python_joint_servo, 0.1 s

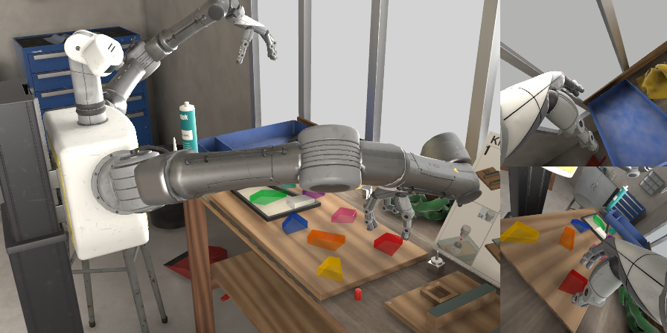R joints 95 72 -116 69 -25 79 65, 614 -362 69, 0 -1 -100, -33 94 -1, 65, tips 12 10 134, 26 92 136, 7 92 136, -11 44 71. L joints 81 76 -40 100 81 -93 41, 663 379 332, 0 0 -100, -100 0 0, 104, tips 9 10 133, 25 -112 135, 6 -113 135, -11 -113 131. Torso joints 531. Camera -117 -1180 688, 39 83 -39, 90 -44 -4
right.servo_j([1.653, 1.249, -2.033, 1.206, -0.432, 1.387, 1.143])
right.gripper.move(0.065)
right.move_thumb(0.012, 0.010, 0.134)
right.move_index(0.026, 0.092, 0.136)
right.move_middle(0.007, 0.092, 0.136)
right.move_ring(-0.011, 0.044, 0.071)
left.servo_j([1.411, 1.324, -0.702, 1.746, 1.405, -1.627, 0.716])
left.gripper.move(0.104)
left.move_thumb(0.009, 0.010, 0.133)
left.move_index(0.025, -0.112, 0.135)
left.move_middle(0.006, -0.113, 0.135)
left.move_ring(-0.011, -0.113, 0.131)
torso.move(0.531)

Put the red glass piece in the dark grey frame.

right.servo_j([1.648, 1.246, -2.033, 1.203, -0.432, 1.384, 1.138])
right.gripper.move(0.064)
right.move_thumb(0.012, 0.012, 0.134)
right.move_index(0.026, 0.090, 0.136)
right.move_middle(0.007, 0.090, 0.136)
